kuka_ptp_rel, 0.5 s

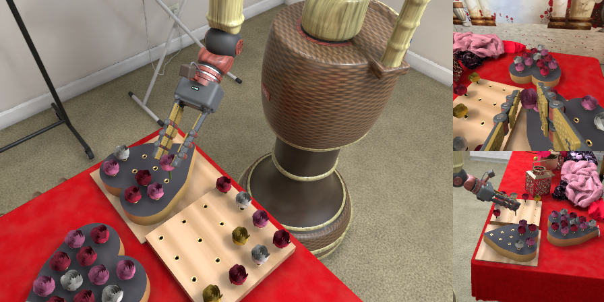R joints -15 14 47 115 150 55 3, 533 257 172, 62 59 -52, 69 -73 -1, 31. Torso joints 248. Camera 561 750 747, -19 -62 -76, -96 29 0

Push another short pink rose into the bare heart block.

PTP_REL {A1 5.43, A2 3.87, A3 -0.84, A4 -5.45, A5 6.98, A6 -4.58, A7 0.02}
GRIP(27.7)
